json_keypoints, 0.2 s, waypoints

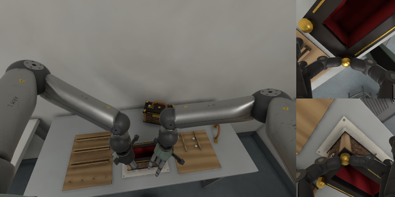R 371 -43 126, 0 0 -100, -84 54 0, 11, tips 0 -16 128, 23 80 144, 0 13 130, -23 78 145. L 334 129 125, 0 0 -100, -55 -84 0, 12, tips 0 16 128, 23 -78 145, 0 -14 131, -23 -79 144. Base. Camera 134 9 828, 66 6 -75, 9 -100 0
{"right": {"points": [370.8, -43.4, 246.2, 384.1, -51.9, 126.2, 357.9, -34.9, 126.1], "thumb": [0.0, -15.8, 127.7], "index": [23.0, 80.1, 144.2], "middle": [0.0, 13.2, 129.8], "ring": [-23.0, 78.1, 145.2]}, "left": {"points": [333.7, 128.6, 244.9, 324.9, 115.4, 124.9, 342.5, 142.1, 125.0], "thumb": [0.0, 16.1, 128.2], "index": [23.0, -78.5, 144.9], "middle": [0.0, -13.6, 130.7], "ring": [-23.0, -79.0, 144.3]}, "base": [0.0, 0.0, 0.000]}

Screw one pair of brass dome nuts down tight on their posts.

{"right": {"points": [371.3, -44.4, 246.0, 379.9, -50.4, 126.0, 363.1, -38.5, 126.0], "thumb": [0.0, -7.6, 123.5], "index": [23.0, 78.9, 144.5], "middle": [0.0, -2.0, 121.3], "ring": [-23.0, 78.4, 145.1]}, "left": {"points": [333.4, 128.5, 244.7, 327.3, 120.4, 124.8, 339.0, 136.6, 124.7], "thumb": [0.0, 8.4, 123.6], "index": [23.0, -78.7, 144.9], "middle": [0.0, 2.5, 120.7], "ring": [-23.0, -78.5, 144.5]}, "base": [0.1, 0.1, 0.000]}
